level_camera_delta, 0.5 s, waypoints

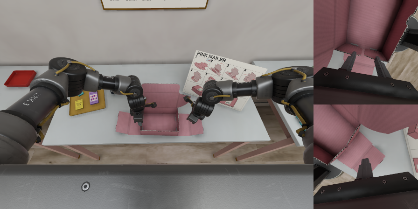R 207 718 351, 1 97 25, 59 -20 78, 0. L -96 744 345, 0 100 0, 1 0 -100, 55. Base. Head 0 59. Camera 829, 0 86 52, 100 0 0

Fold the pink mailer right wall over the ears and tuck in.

R570510494475569524501 L500504499500500500501 B500500500
